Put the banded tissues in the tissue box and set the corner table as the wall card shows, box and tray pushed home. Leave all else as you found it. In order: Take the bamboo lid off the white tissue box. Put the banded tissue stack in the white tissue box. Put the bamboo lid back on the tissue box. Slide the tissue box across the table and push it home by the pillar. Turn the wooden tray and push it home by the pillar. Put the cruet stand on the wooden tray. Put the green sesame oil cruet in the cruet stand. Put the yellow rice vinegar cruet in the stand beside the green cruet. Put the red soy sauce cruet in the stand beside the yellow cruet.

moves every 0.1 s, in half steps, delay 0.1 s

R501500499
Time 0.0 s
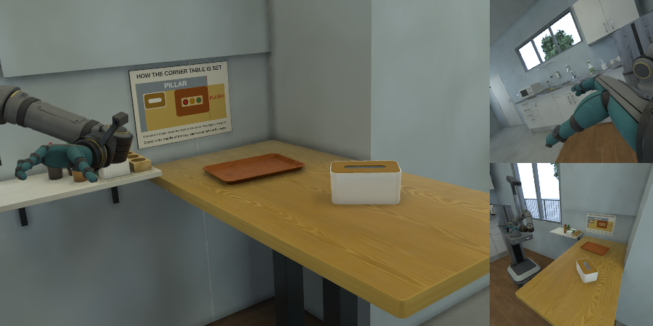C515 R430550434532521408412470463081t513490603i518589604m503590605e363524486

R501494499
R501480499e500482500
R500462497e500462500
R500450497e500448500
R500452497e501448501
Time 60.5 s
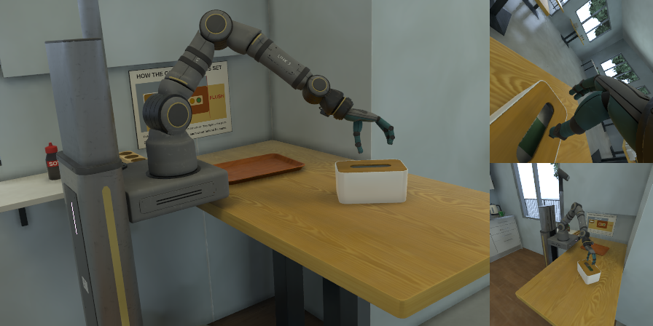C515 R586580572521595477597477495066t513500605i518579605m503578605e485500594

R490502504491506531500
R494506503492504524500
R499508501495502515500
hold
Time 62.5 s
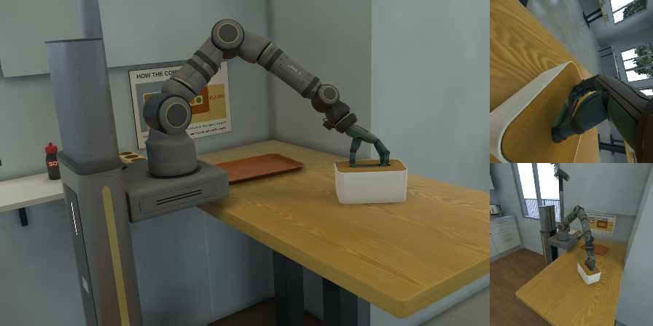C515 R582595573499595467600499494066t513500605i518579605m503578605e492506597

R492500541486462500500
R492500546484458498500
R492500549486456497500
R493500551487454495500
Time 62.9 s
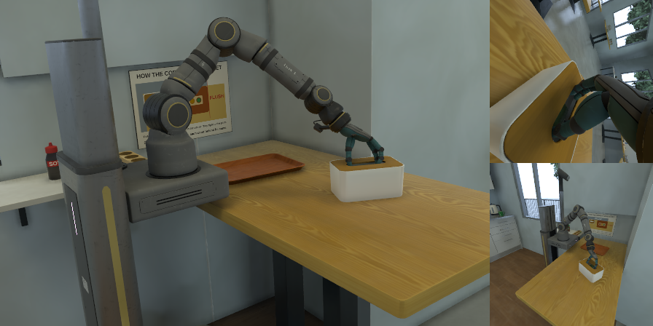C515 R581595580508591460599499516066t513500605i517579605m503578605e489505598

R496500551487454495500
R497500552489454494500
R496500554492454494500i501500500
R494500555492454494500
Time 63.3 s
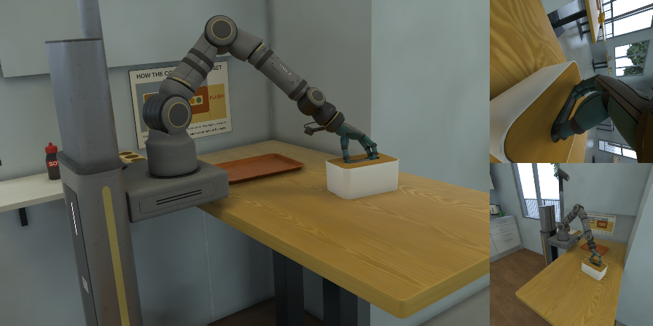C515 R580595588522588458591498542066t513500605i517579605m503578605e487503599

R494500555493454493500
R496500559493452493500
R494500561493452493500
R493500562495454491500
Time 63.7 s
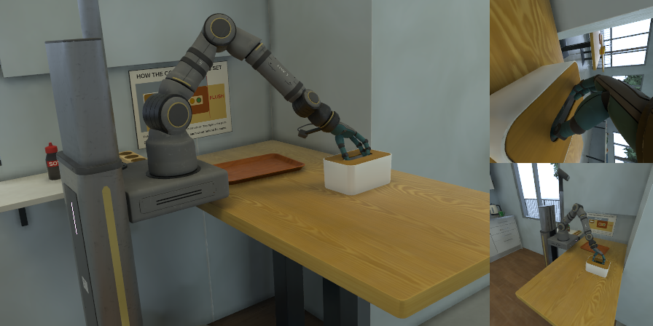C515 R580595598537585462575497566066t513500605i518578605m503578605e486502597

R491502563496454493500
R490502565496454493500
R490500565496452493500
R488500569497452491500
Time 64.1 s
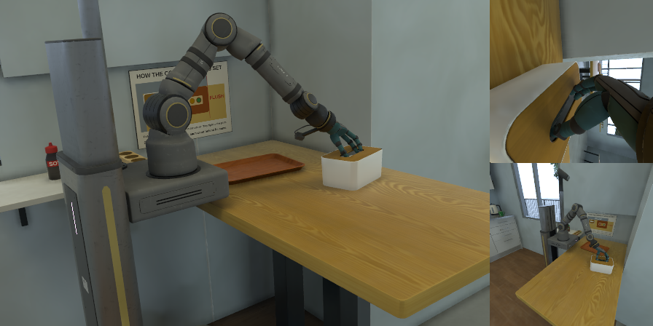C515 R578595609550582472554496584066t513500605i518578605m503578605e486501596

R487500573497452491500
R485502577497452491500t499500500
R484500579499454493500
R482502583499454493500
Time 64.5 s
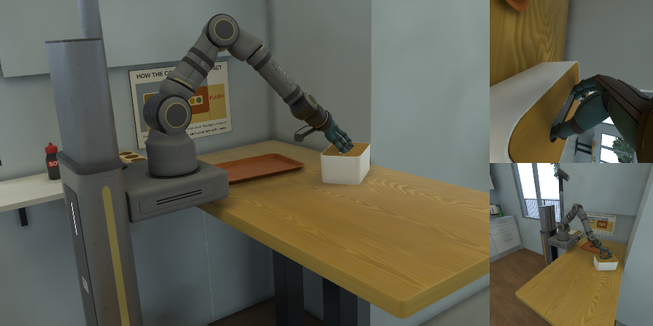C515 R576594623560578486528495596066t513500605i518578605m503578605e487502595

R481500587500454492500e508514517
R478500593500452492500
R472500598500452492500i500501499
R469500604502452493500
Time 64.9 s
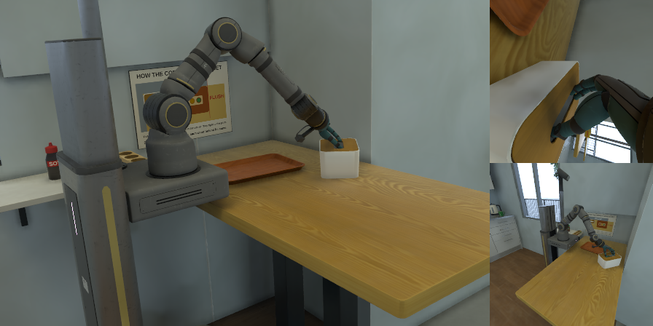C515 R573594638566575503501495600066t513500605i518578605m503578605e489504597

R463502612502454493500
R462500619503454492500i500502500
R456500625503456492500
R452500626503460492500
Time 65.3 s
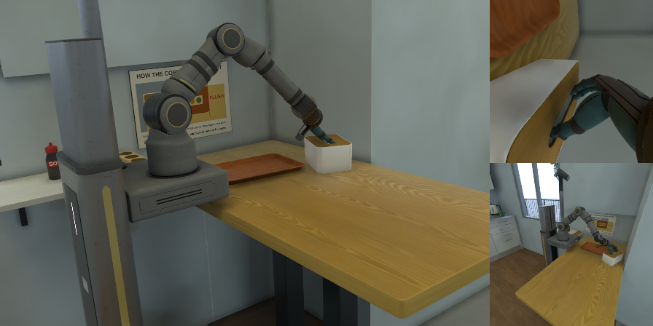C515 R567594658566572522473495596066t513500605i517579605m503578605e490508601

R446500626504464493500
R442500624504470493500
R440500623503474494500
R436500621503478494500i501500501
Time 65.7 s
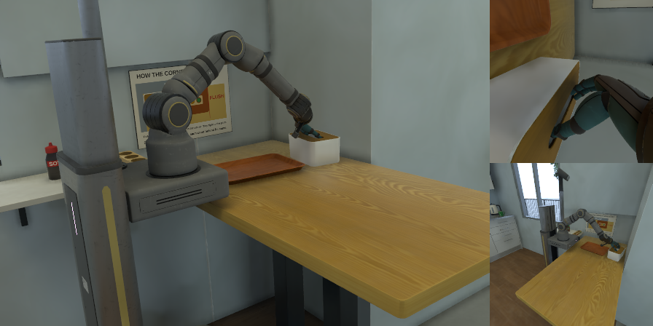C515 R557594680562569537454494589066t513500605i517579605m503578605e490512607

R432500620503482494500
R429500617504486496500
R424500614503490497500
R418500611503492497500t500503500i501500500m500499500
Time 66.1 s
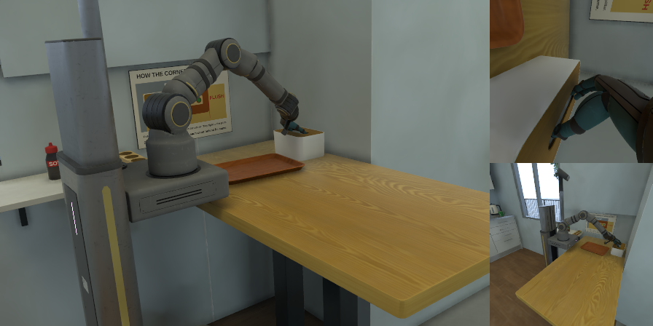C515 R545594701560566545445494583066t512500605i517578606m503578605e487517614

R410500605502496496500t500509501i500496500m500497500
R403498598503500497500t501514501i500492501m500495500
R403498581503504497500t500497499i501502499m500501500
R409500564501506499500
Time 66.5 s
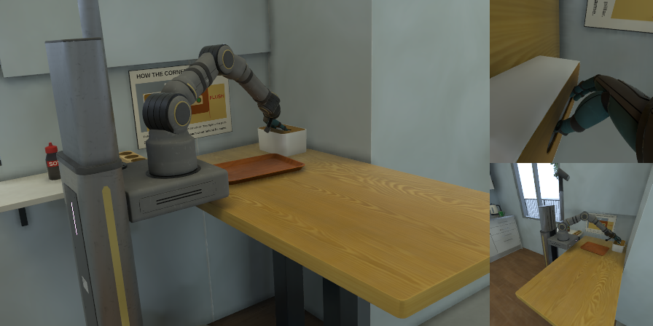C515 R530594719560565547443494582052t513509606i517573606m503575605e482521621

R431500552t500491499i501508498
R454500547i501505499
R475498543500502500500
R486498538
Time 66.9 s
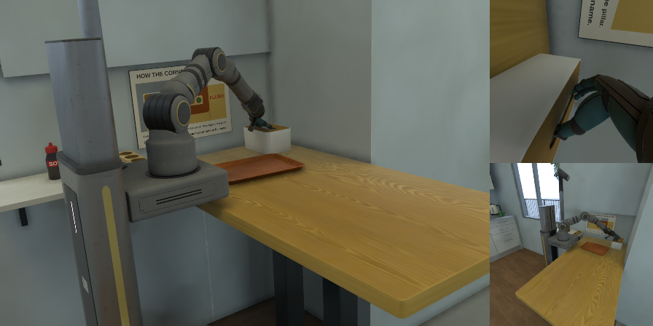C515 R518594729561565545445494583066t513500604i518580605m503578605e476523625

R495498524
hold
hold
Rt499500500i500500501
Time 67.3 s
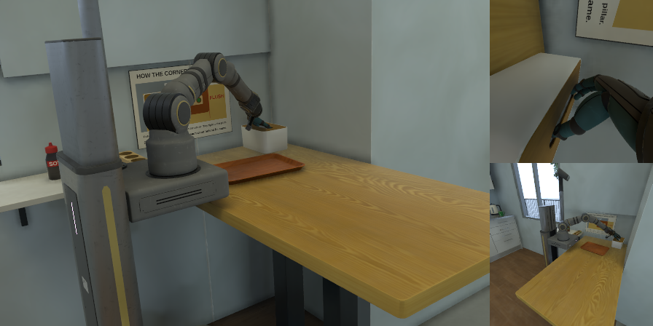C515 R517594733562565545445494584067t513500604i518581605m503578605e476527627

Ri500499501
hold
Ri500498500
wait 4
R497498503
R496498507
R493498510
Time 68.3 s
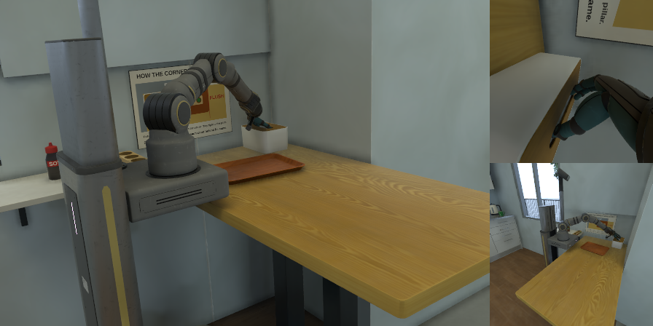C515 R517594733562565545445494584066t513500604i518579605m503578605e476527627

R493498510
R494498508
R496498510
R496498510
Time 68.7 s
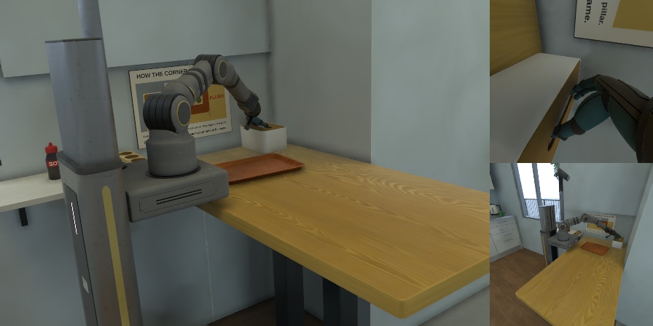C515 R515594735562565545445494584066t513500604i518578605m503578605e476528628

R494498511
R493498510
R493500510
R493500510
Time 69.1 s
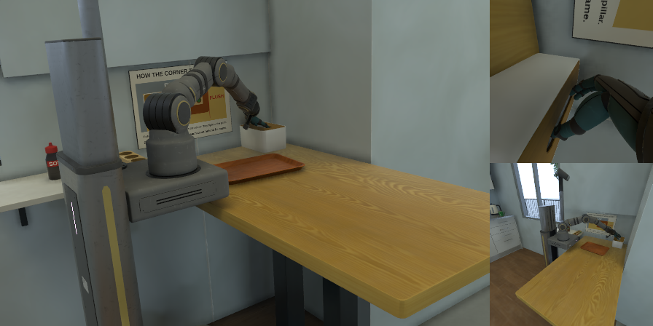C515 R514594737562564545445494584065t512500604i518577606m503578605e476530628

R491500511i500504499
R501500499
R503500494i501508499
Ri501510499
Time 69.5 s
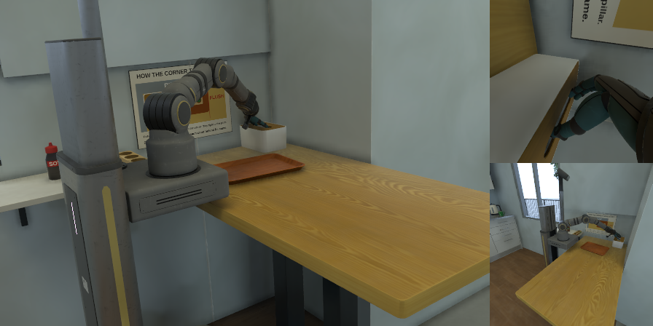C515 R514594737562564545445494584064t512500604i517574606m503578605e476531629

Ri501509499
Ri502508499
Ri502508499
R499500499i502508498
Ri502509498
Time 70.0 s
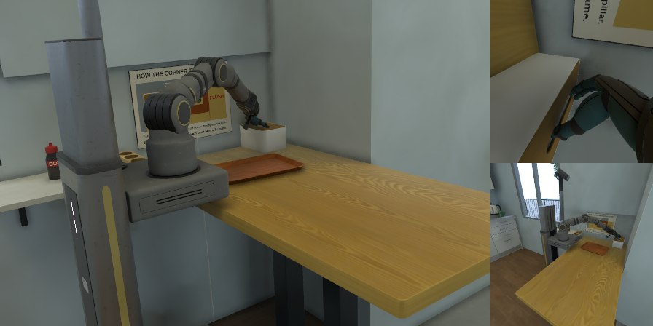C515 R514594737562565545446494584065t512500604i517577606m503578605e476530628

R500496497
R500486494
R502472493
R500454492i501507499
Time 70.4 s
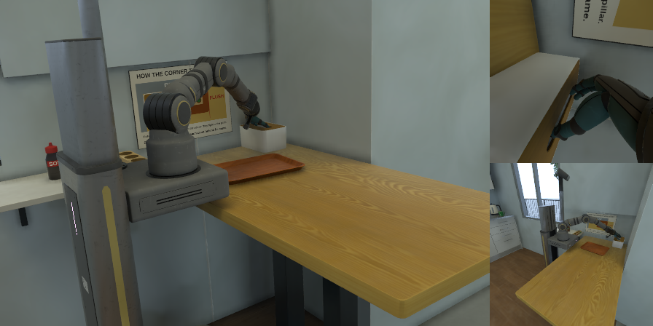C515 R515594737562565545446494584066t512500604i518579605m503578605e476529628

R497448491500498497500
R483456485499498496500i499497501
R464472476496496493500i498494501e488452481
R443488466493494490500i499494501e459444486
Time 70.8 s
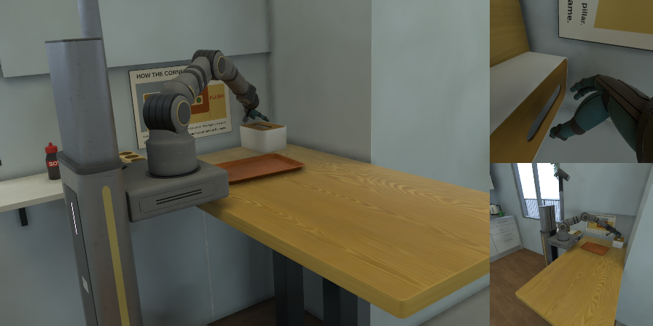C515 R514586735562564546445494583069t512500604i519585604m503578605e475524626

R430498456490492487500
R425502453490492484500
R433500456492492486500i500499500
R447500465495494489500
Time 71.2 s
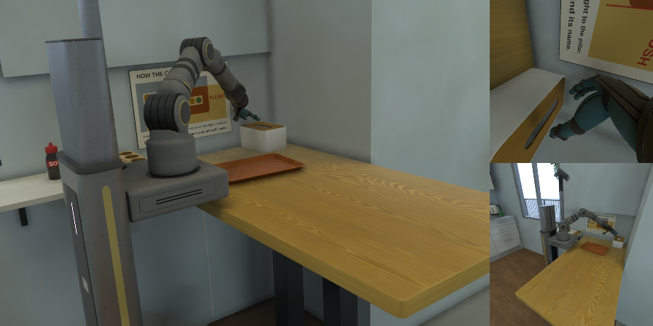C515 R503585729565561545441502581066t512500604i518579605m503578605e466514624

R464500474496496493500
hold
R493500493499500499500
R500500497
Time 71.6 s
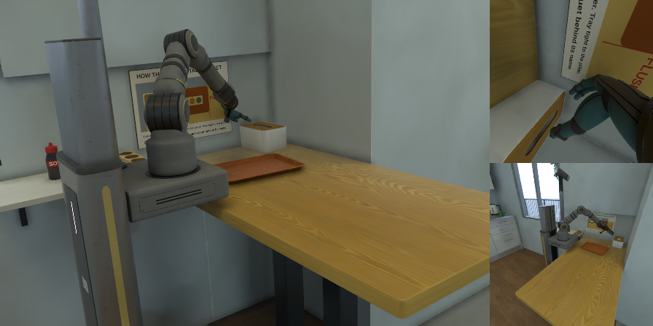C515 R495585724567559546439508579066t512500604i518578605m503578605e456510623

hold
hold
R506512503497500497500
R508526506494502497500
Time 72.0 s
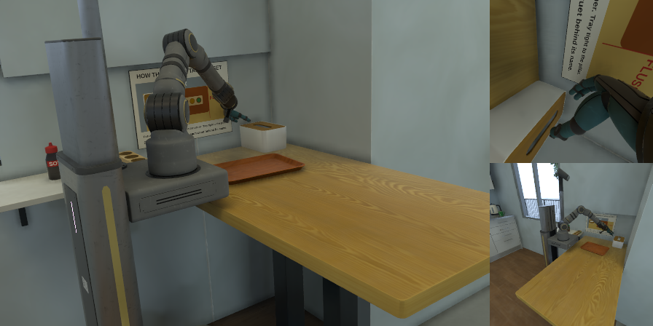C515 R495585724567559546439508579066t512500604i518578605m503578605e456510623

R510544507
R506552503
R503556500
R504556499
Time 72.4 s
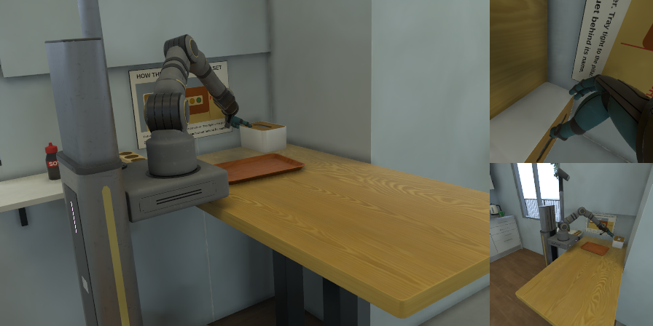C515 R496593725568559543440511579066t512500604i518578605m503578605e456514626

R508548503
R515538507
R524522516
R531510523
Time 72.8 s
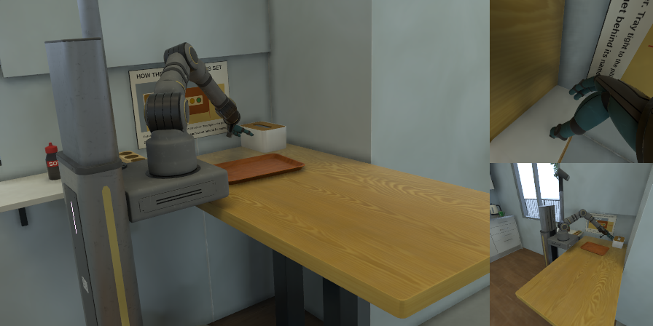C515 R498601726568559543440511579066t512500604i518578605m503578605e455520630

R535502528
R539498529
R537498528
R535496525
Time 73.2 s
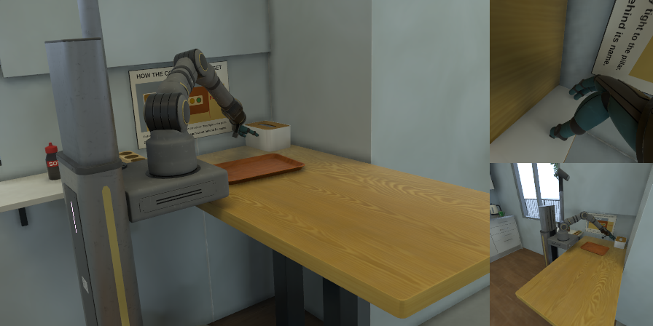C515 R503602731568559543440511579066t512500604i518578605m503578605e461524631

R524498516
hold
hold
hold
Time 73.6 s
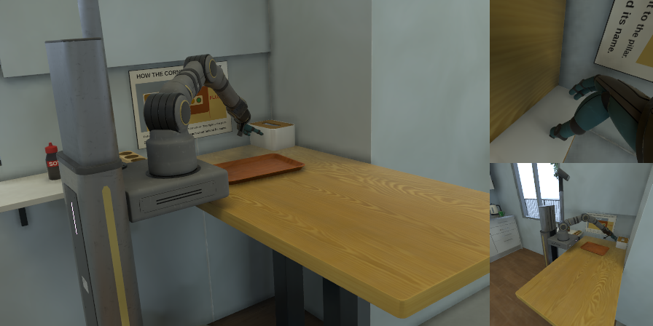C515 R507602734568559543440511579066t512500604i518578605m503578605e468528631

hold
R504498502
R507498504
R508498506
R508500506
R508500506
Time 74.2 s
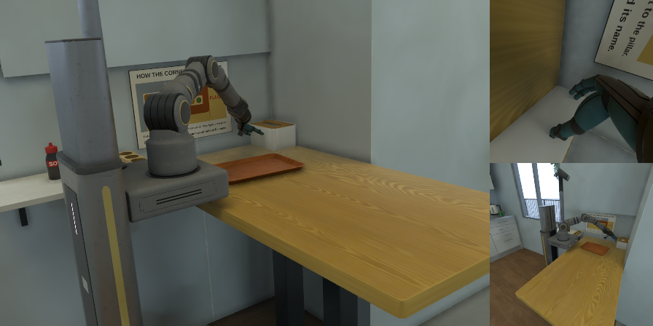C515 R508601734568559543440511579066t513500604i518578605m503578605e470529631

R510500507
R510500507
R511500509t500501500
R500500497
